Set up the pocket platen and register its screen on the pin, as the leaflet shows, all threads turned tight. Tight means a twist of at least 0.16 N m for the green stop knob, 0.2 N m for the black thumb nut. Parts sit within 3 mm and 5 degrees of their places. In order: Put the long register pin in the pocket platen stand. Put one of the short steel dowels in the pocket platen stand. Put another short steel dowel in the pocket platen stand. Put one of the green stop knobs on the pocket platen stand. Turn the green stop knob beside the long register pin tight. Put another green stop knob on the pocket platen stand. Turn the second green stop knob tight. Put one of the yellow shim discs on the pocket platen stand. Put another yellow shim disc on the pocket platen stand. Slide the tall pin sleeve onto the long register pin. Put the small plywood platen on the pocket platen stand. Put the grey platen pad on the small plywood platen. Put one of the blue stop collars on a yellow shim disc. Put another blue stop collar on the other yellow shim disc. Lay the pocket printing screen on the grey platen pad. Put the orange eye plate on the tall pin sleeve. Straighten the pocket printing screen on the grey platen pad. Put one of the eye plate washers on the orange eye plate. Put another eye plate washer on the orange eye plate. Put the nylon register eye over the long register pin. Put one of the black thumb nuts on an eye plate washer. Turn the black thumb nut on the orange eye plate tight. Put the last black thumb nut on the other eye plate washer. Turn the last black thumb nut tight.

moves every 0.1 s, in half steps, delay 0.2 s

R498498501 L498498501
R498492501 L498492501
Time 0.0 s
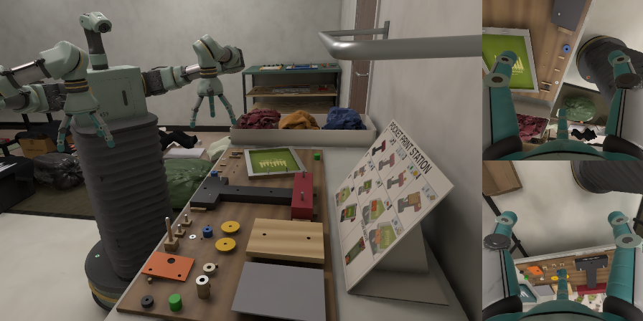C523 R382570470500600500581500559142t500418647i571541647m429541647e318530449 L471571517500600500419500441142t500582647i571459647m429459647e489527584

R498478501e503482500 L498478501e499482496
R498460501e503464500 L497460502e499464496
R498442501e503446500 L497440502e499446496
R497432502e503438500 L497430502e499438496
R497428502e503434500 L498428501e498434494
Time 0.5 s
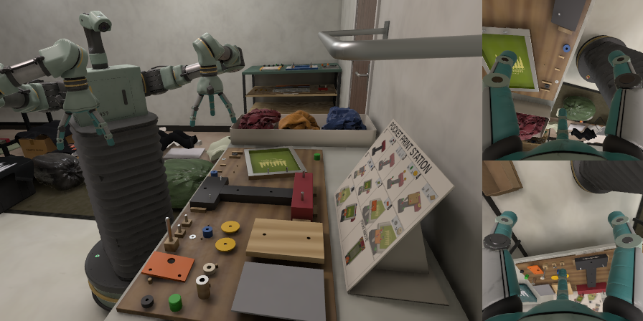C523 R382566470500600500581500559142t500418647i571541647m429541647e318525449 L471568517500600500419500441142t500582647i571459647m429459647e489522584

R498436501e502438499 L498436501e499438496
R498450501e502450499 L498450501e501450494
hold
hold
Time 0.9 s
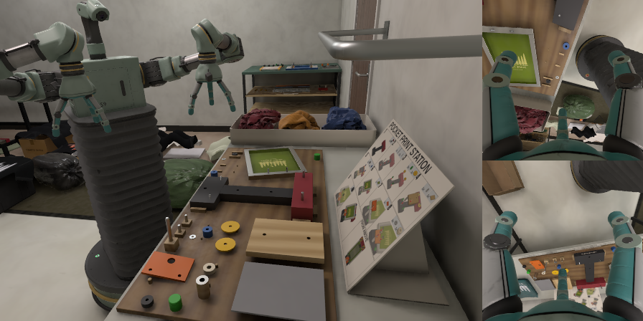C523 R382556470500600500581500559142t500418647i571541647m429541647e318515449 L471557517500600500419500441142t500582647i571459647m429459647e489513584

hold
hold
hold
B502499504
B508497513
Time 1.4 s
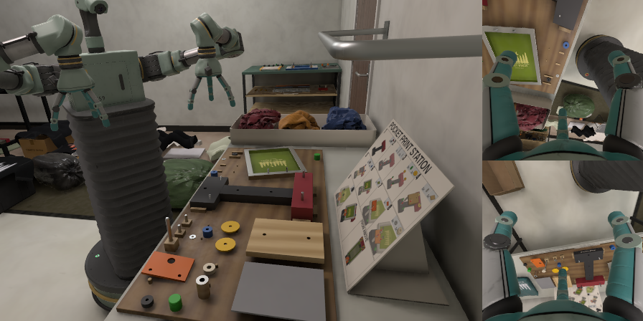C523 R382554470500600500581500559142t500418647i571541647m429541647e318514449 L471555517500600500419500441142t500582647i571459647m429459647e489511584

B515494525
B523492537
B530490549
B536488559
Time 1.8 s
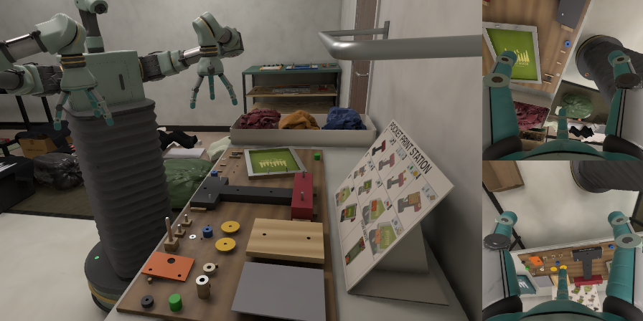C523 R388553468500600500578500563142t500418647i571541647m429541647e328514441 L475555520500600500422500437142t500582647i571459647m429459647e490511587

B540487566
B544486572
B547486577
B549485580
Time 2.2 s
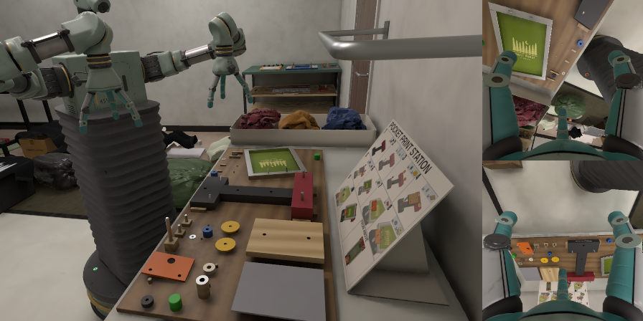C523 R413554460500600500566500575142t500418647i571541647m429541647e360514423 L489555526500600500434500425142t500582647i571459647m429459647e492511596

B549485581
B548485579
B546486575
B542487570
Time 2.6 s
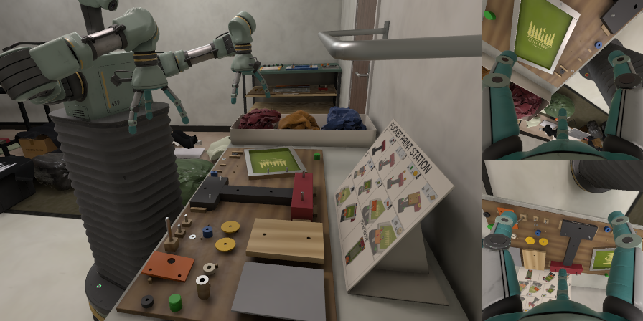C523 R447554457500600500547500588142t500418647i571541647m429541647e404513410 L505555540500600500454500411142t500582647i571459647m429459647e491511609

B538488563
B532489554
B526491543
B519493532
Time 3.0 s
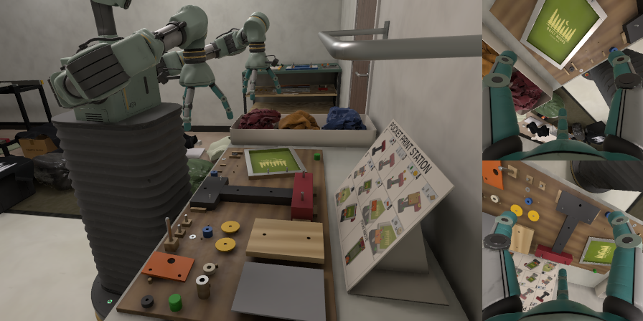C523 R475554462500600500528500596142t500418647i571541647m429541647e440513406 L516555554500600500472500404142t500582647i571459647m429459647e489511619

B512496520
hold
hold
hold
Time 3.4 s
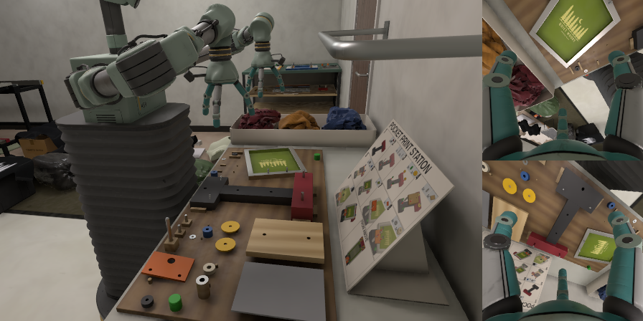C523 R487554465499600500520500598142t500418647i571541647m429541647e453513407 L520555560500600500480500402142t500582647i571459647m429459647e488511622

hold
hold
hold
hold
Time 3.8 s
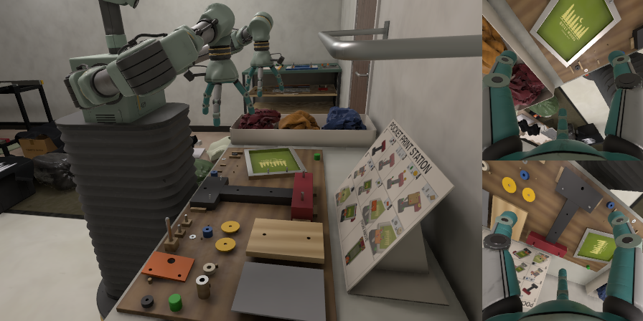C523 R486554466500600500520500598142t500418647i571541647m429541647e453513407 L519555561500600500480500402142t500582647i571459647m429459647e488511622

hold
hold
hold
hold
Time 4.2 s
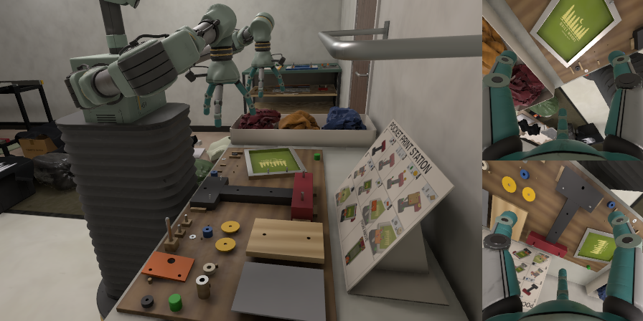C523 R486554465500600500520500598142t500418647i571541647m429541647e453513407 L520555561500600500480500402142t500582647i571459647m429459647e488511622

hold
E497502
E479514
E450534
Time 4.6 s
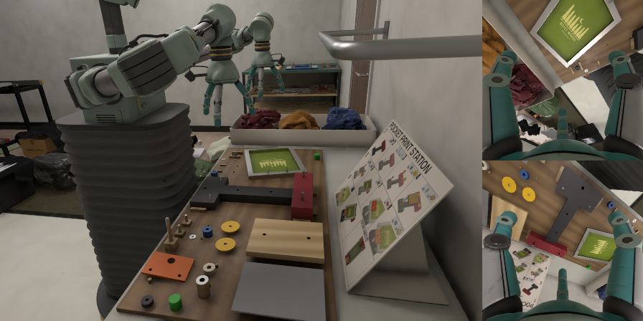C523 R486554465500600500520500598142t500418647i571541647m429541647e453513407 L520555561500600500480500402142t500582647i571459647m429459647e488511622

E421553
E407562
E415556
E443537
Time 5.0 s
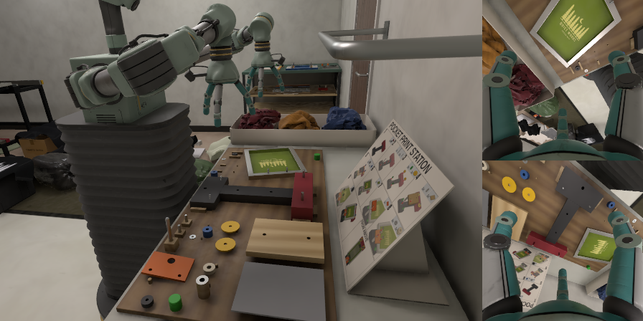C523 R486554465500600500520500598142t500418647i571541647m429541647e453513407 L520555561500600500480500402142t500582647i571459647m429459647e488511622

hold
hold
hold
hold
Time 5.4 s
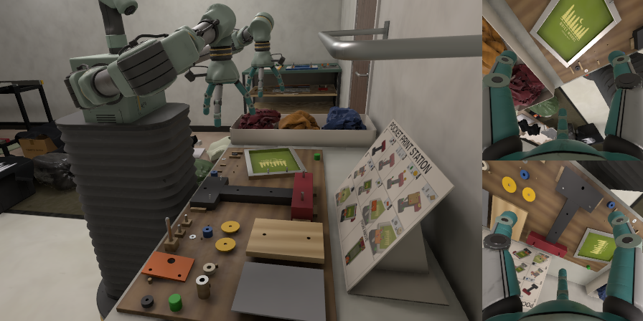C523 R486554465500600500520500598142t500418647i571541647m429541647e453513407 L520555561500600500480500402142t500582647i571459647m429459647e488511622

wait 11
R491502493500498500500
R484508480500496500500t500504500i497498500m503498500
R469522460500492500500t500512500i490494500m510494500
R454534438500488500500i490494500m510494500
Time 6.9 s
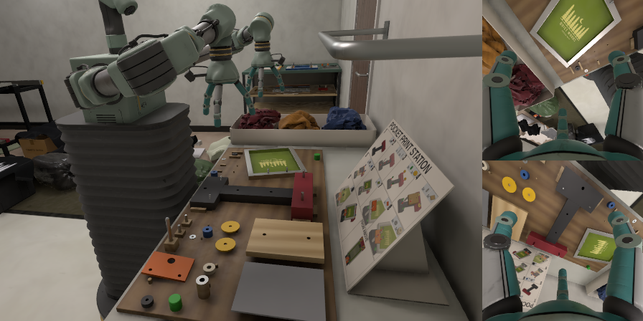C523 R485554464500600500520500598142t500419647i570540647m430540647e452514406 L520555561500600500480500402142t500582647i571459647m429459647e488511622

R440550415500484500500t500509499i491495499m509495499
R427562399500480500500t500506500i491495500m509495500
R422572390500476500500t500505500i490494500m510494500
R419578387500476500500t500506500i490494500m510494500
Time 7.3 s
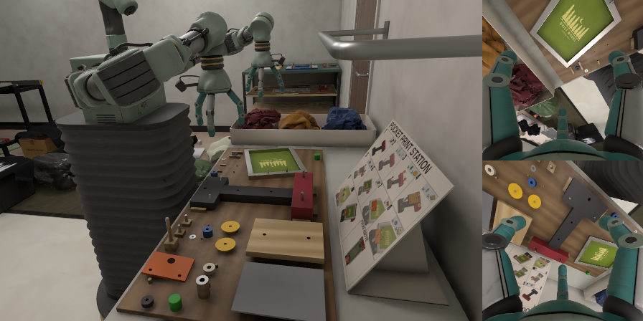C523 R478561453500600500512500599116t500433647i557533647m443533647e441519396 L520555561500600500480500402142t500582647i571459647m429459647e488511622

R419582389500476500500t500507500i490494500m510494500
R420586391500476500500t500508500i490494500m510494500
R421590392500476500500t500508500i490494500m510494500
R422592396498476501500t500508500i490494500m510494500
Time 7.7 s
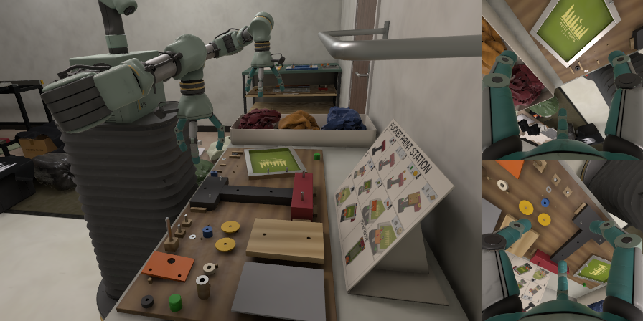C523 R466574436500600500499500600092t500441647i545526647m455526647e420526384 L520555560500600500480500402142t500582647i571459647m429459647e488511622

R426592401498476501500t500509500i489494500m511494500
R433586409498478501500t500509500i489494500m511494500
R443574425500482500500t500511500i489494500m511494500
R455558440500486500500t500512500i489494500m511494500
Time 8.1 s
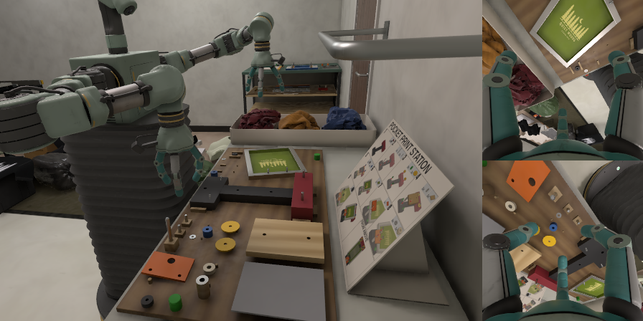C523 R455588420500600500486500599065t500452647i532518647m468518647e398532379 L520555560500600500480500402142t500582647i571459647m429459647e488511622

R469540460500490500500t500512500i490494500m510494500
R480524475t500512500i495497500m505497500
R489512487497496499500t500513500i496498500m504498500
Rt500507500i498499499m502499499
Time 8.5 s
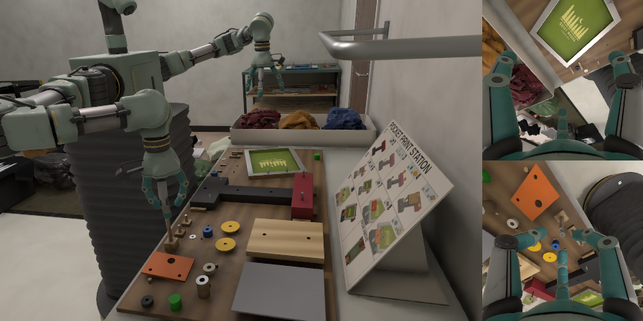C523 R449597412500600501480499598037t500467647i521512647m479512647e387533378 L520555560500600500480500402142t500582647i571459647m429459647e488511621

Rt500506497i489494495m511494495
R498498501500500500500t500504500i499499500m501499500
Rt500506499i494497498m506497498
Rt500511496i489494494m511494494
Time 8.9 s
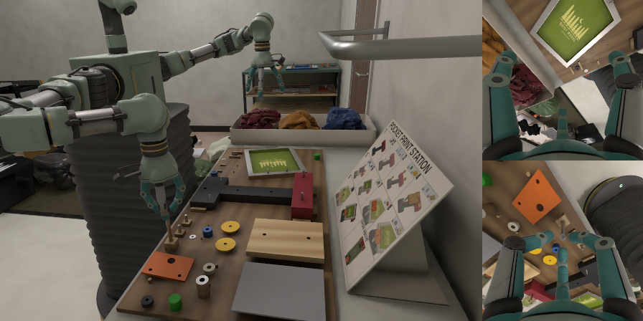C523 R449597411500600500479500598021t500477645i514508645m486508645e386533379 L520555560500600500480500402142t500582647i571459647m429459647e488511621

Rt500500501i503502501m497502501
hold
hold
hold
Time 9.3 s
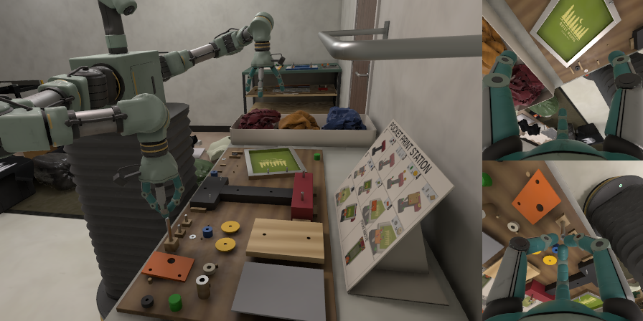C523 R449597411500600500479500598019t500480646i514508645m486508645e386533379 L520555560500600500480500402142t500582647i571459647m429459647e488511621

hold
R497502503
R498510505
R498526505
R498540505
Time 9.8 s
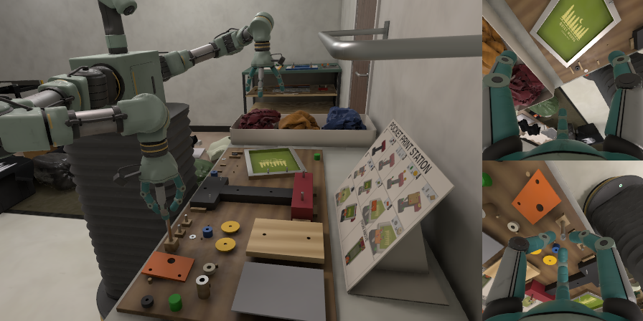C523 R449598411500600500479500598025t500479647i518510646m482510646e386533379 L520555560500600500480500402142t500582647i571459647m429459647e488511621

R497552503
R497558503
R497554503
R499546503t500505500i497498501m503498501
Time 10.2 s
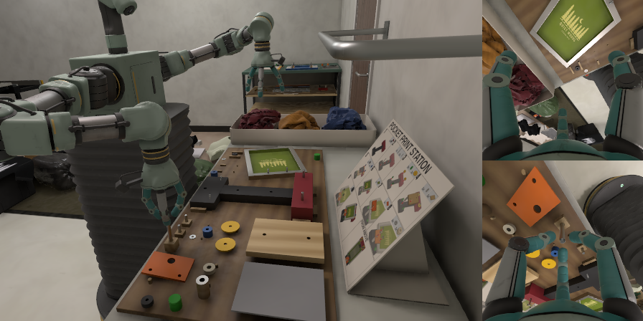C523 R449604411499600500479500598025t500479647i518510646m482511646e387535379 L520555560500600500480500402142t500582647i571459647m429459647e488511621

R498534501t500506500
R498522501t500506500i496497500m504497500
Rt500506500i495497500m505497500
Rt500506500i495497500m505497500
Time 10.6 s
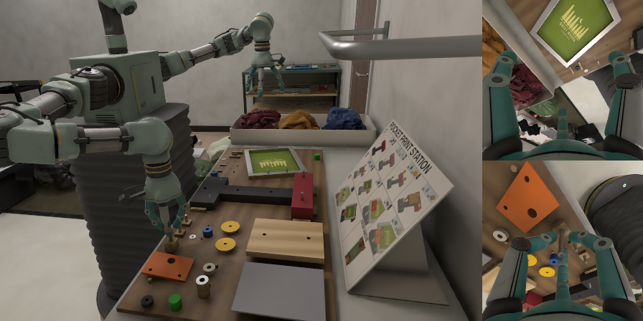C523 R449612411500600500479500598019t500484647i516509647m484509647e388537379 L520555560500600500480500402142t500582647i571459647m429459647e488511621

Rt500506500i495497500m505497500
R499498503t500506499i494497499m505497499
Rt500502499i498499499m502499499
Rt500506496i492496495m508496495
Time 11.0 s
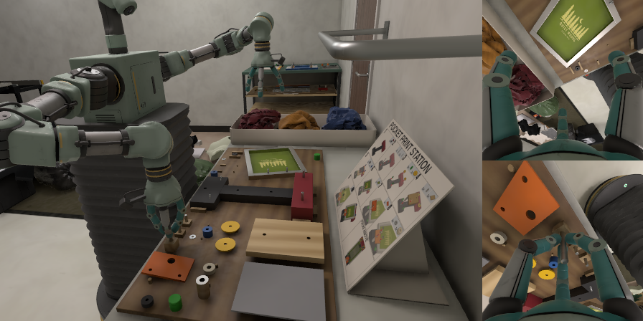C523 R448613411500600500479500598007t500490647i511506647m489506647e388537379 L520555560500600500480500402142t500582647i571459647m429459647e488511621

Rt500511494i487492492m514492492
Rt500514493i483490489m517490489
Rt500513493
hold
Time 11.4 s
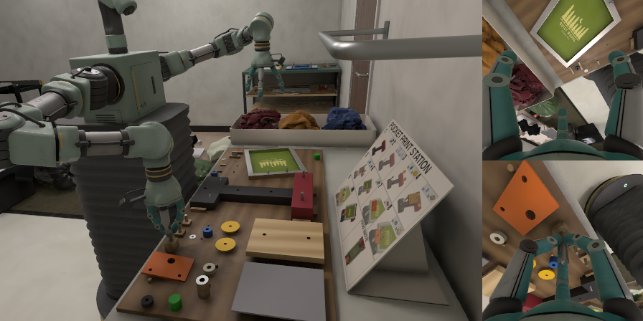C523 R448613411500600500479500598005t500491646i510506647m490505647e389537379 L520555560500600500480500402142t500582647i571459647m429459647e488511621

hold
hold
R499494503
R497492503
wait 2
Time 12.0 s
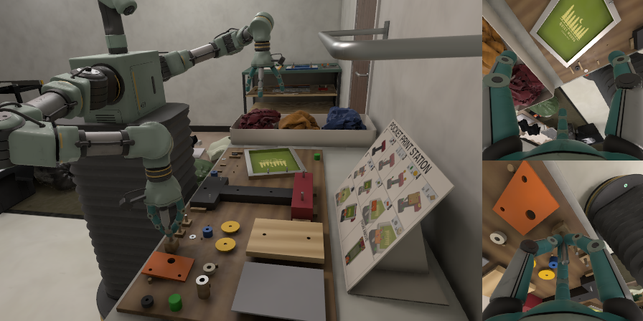C523 R448613412500600500479500598004t500491646i509506647m490505647e388537379 L520555560500600500480500402142t500582647i571459647m429459647e488511621

hold
hold
R499492503
R499486503
R499470503
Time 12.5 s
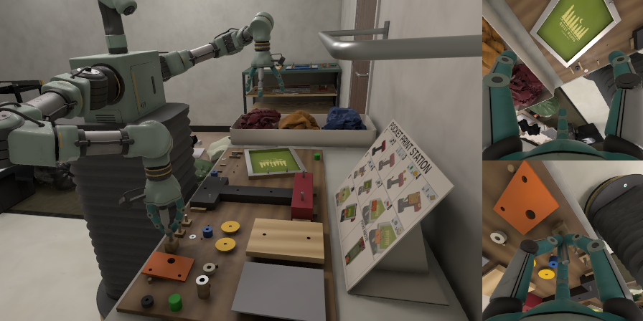C523 R448612412500600500479500598004t500491646i509506647m490505647e388537379 L520555560500600500480500402142t500582647i571459647m429459647e488511621

R498452505
R501434515
R506422530500498500500
R515426558500494500500
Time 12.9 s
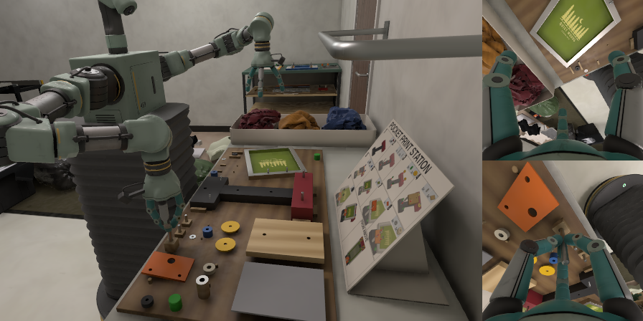C523 R448607412500600500479500598004t500491646i509506647m490505647e388535379 L520555560500600500480500402142t500582647i571459647m429459647e488511621

R522438585500492500500e582494504
R529456617500488500500e619500512
R532472637500488500500e646502522
R535486651500486500500
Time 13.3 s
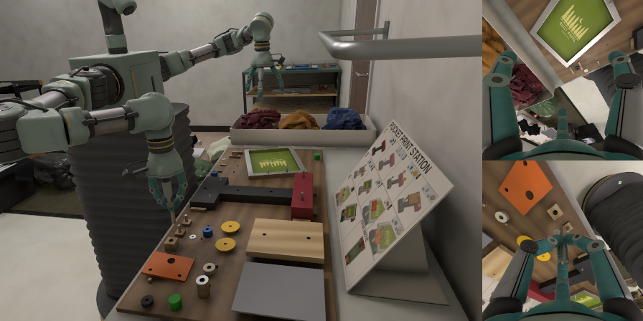C523 R452597423500600500476500597004t500491646i509506647m490505647e397534379 L520555560500600500480500402142t500582647i571459647m429459647e488511621

R534496658500486500500i484490489m517492489
R532504661500486500500
R528512660500486500500
R527518656500486500500
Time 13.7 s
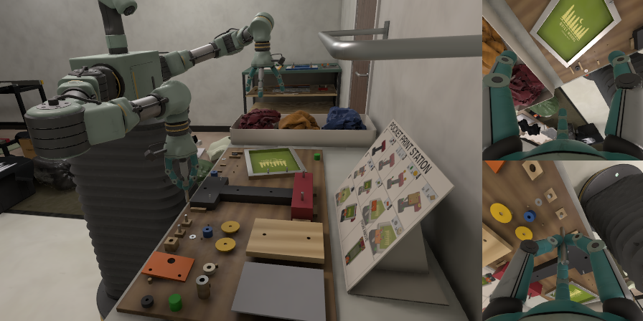C523 R457596446500600500469500595004t500491646i509506646m491505646e423537385 L520555560500600500480500402142t500582647i571459647m429459647e488511621

R523522647502486499500
R518522627502488499500
R514518603
R507514572500494500500
